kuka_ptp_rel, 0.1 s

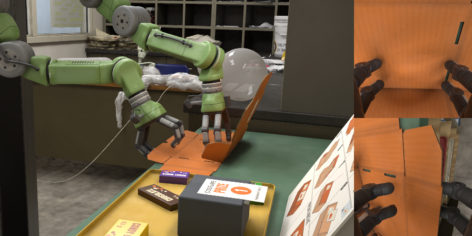R joints -20 -10 21 80 8 -72 -138, 536 -79 11, 53 0 -85, -85 -1 -53, 49, tips 18 -32 131, 18 33 131, -18 33 131, -18 -31 131. L joints -16 42 5 32 22 -82 -51, 650 45 20, 17 -1 -99, 1 100 -1, 93, tips 19 55 146, 18 -54 147, -18 -54 146, -18 54 147. Torso joints 771. Base. Camera 935 -1198 369, -31 93 -22, 95 32 3

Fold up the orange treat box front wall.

R: PTP_REL {A1 0.19, A2 0.28, A3 1.11, A4 0.43, A5 1.02, A6 -2.17, A7 0.16}
R: GRIP(47.9)
L: GRIP(89.9)
L: SET_thumb({thumb_x 0.3, thumb_y -1.8, thumb_z 0.6})
